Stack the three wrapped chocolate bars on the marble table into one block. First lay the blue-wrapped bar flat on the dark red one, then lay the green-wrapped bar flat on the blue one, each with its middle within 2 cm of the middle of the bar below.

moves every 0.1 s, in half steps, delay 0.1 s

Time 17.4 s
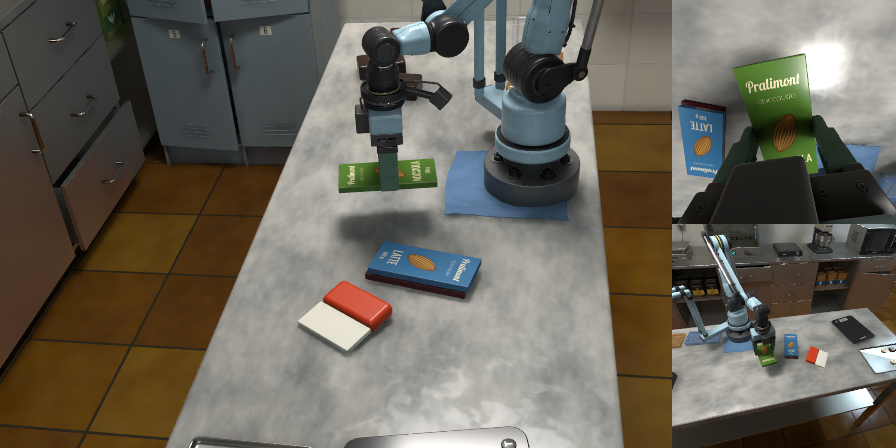C535 R501698548499600500506500600069

R529502382498534500500
R528504386498532498500
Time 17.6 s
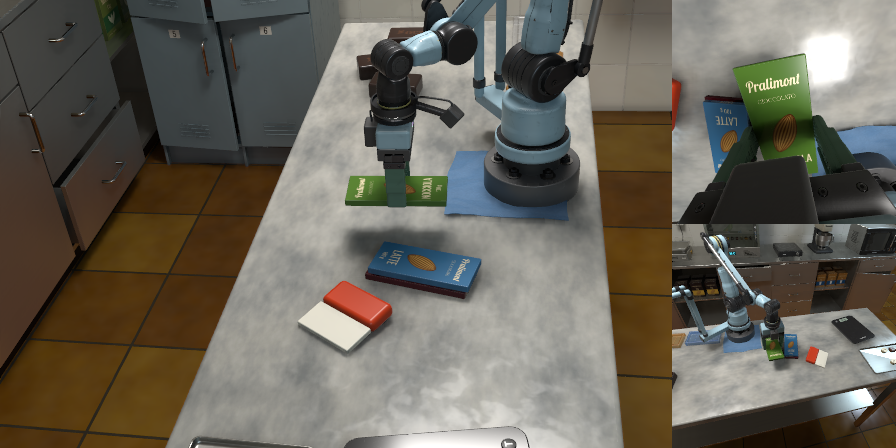C535 R504698536499600500518500598069

R526508392498530498500
R525512408498526500500
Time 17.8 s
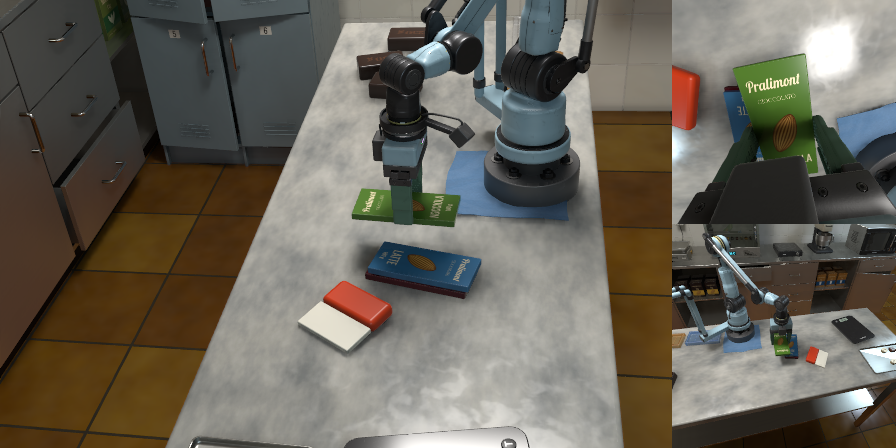C535 R507698525500600500529500596069

R520518427498522500500
R513522445498514500500
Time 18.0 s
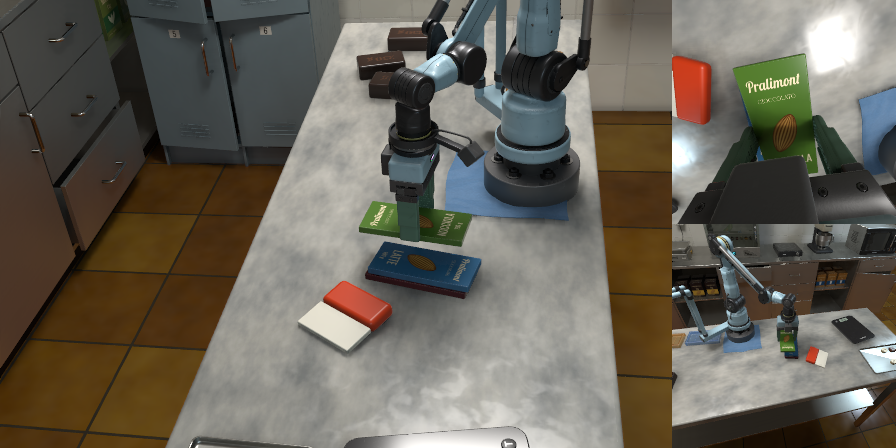C535 R509699516499600500537500593069

R506520466
R503514484
